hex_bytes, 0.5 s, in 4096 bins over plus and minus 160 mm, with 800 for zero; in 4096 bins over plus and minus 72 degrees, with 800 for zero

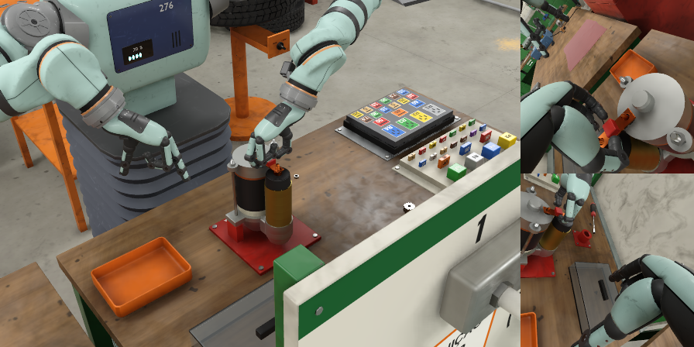R -177 535 724, 0 100 0, 98 0 -20, 60, tips 13 -11 103, 13 88 104, 5 37 63. L -3 610 844, 1 100 0, 78 -1 62, 15, tips 14 -20 91, 14 -59 92, 6 -37 62. Base. Camera 795, -2 60 80, 100 3 0

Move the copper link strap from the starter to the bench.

800800800800800800419800800800800800800800800800807806815800800800E7E80D7BA7F5810840801800800800800800800
